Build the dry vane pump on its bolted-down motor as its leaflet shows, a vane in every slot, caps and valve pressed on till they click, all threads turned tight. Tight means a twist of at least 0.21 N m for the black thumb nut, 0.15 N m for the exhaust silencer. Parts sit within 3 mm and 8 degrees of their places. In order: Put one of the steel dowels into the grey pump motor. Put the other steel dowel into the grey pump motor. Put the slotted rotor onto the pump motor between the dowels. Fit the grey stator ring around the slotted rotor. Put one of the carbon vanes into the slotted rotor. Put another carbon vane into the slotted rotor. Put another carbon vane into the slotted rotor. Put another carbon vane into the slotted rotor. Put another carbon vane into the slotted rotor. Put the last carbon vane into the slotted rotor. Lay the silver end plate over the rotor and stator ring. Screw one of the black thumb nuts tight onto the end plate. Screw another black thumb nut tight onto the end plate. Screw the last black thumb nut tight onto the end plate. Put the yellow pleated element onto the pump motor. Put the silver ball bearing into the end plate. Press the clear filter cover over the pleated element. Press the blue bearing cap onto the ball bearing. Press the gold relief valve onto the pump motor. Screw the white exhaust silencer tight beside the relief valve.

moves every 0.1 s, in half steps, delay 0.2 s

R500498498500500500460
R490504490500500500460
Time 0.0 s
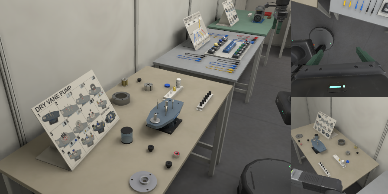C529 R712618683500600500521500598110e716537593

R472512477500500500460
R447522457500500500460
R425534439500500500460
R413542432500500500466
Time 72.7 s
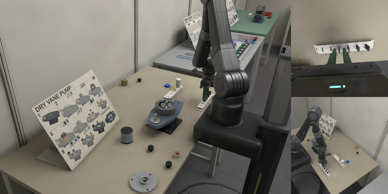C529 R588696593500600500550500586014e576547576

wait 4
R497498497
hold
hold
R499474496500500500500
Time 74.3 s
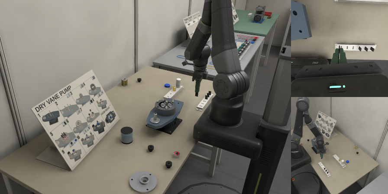C529 R568676576501600501536499593003e573530538

R409446425498478501500
R409448425498476501500
R409454425496476501500
R415464432496474501500
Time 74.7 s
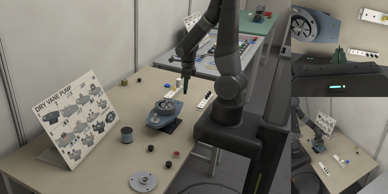C529 R548663560501600501520499598003e580526520

R422476440498472501500
R433490447499482503500
R442506454
R454526465
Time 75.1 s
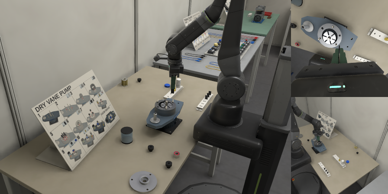C529 R530657545501600501501499600003e580526516

R464544474
R480546486
R492538494
R500522500
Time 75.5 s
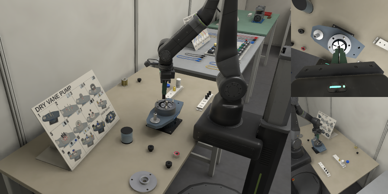C529 R522662538500600500500500600003e571528516

hold
hold
hold
hold
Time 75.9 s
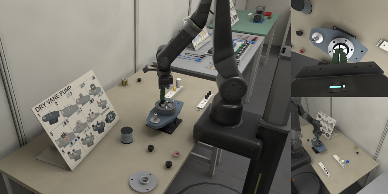C529 R521667538500600500500500600003e564530517

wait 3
R503502501
R503504501
R501506502
R501508502
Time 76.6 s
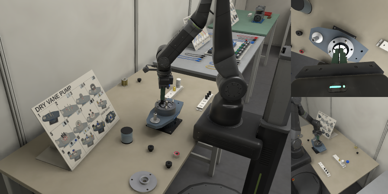C529 R521668538500600500500500600003e564530517

R502510499
R502510499
R500512500
R500512500
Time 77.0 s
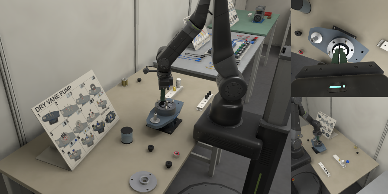C529 R521670538500600500500500600003e561530517

R502510499
R502510499
R503510501
R501510502
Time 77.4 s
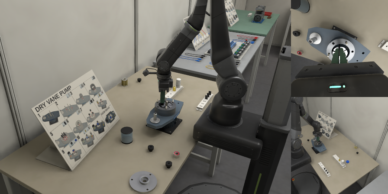C529 R521673538500600500500500600003e558532517

R500510500
R502512499
R502510499
R502506499
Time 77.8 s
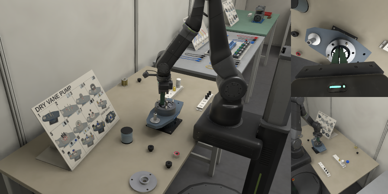C529 R521675538500600500500500600003e556532518

hold
hold
hold
R501498502499500498510
hold
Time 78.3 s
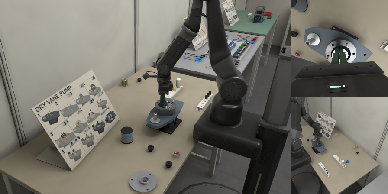C529 R521676538500600500500500600003e554533518

hold
R502500499
hold
hold
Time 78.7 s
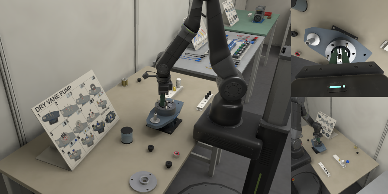C529 R521676538501600500500500600013e554533518

R503490501
R503468503
R518454517
R550452542501502502500
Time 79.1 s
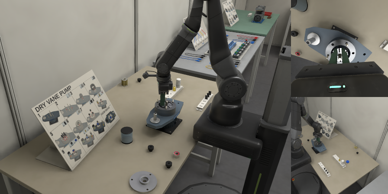C529 R521673538501600500500500600013e558532518

R576466563500510500507
R588490573500522500500
R590512579500526500500
R590522579502524499500
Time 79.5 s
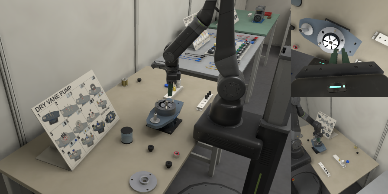C529 R536666551500600499508501600013e572528521

R590526579501522497500
R590526579501520497500
R592526578501518497500
R592526576502518499500
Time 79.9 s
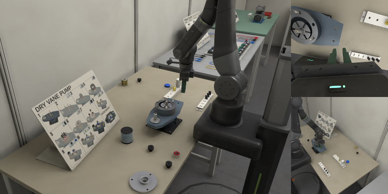C529 R555671568499600499525501597020e573529532

R592526576502520499500
R592528578501520497500
R587528574501520497500
R574526563503522497500
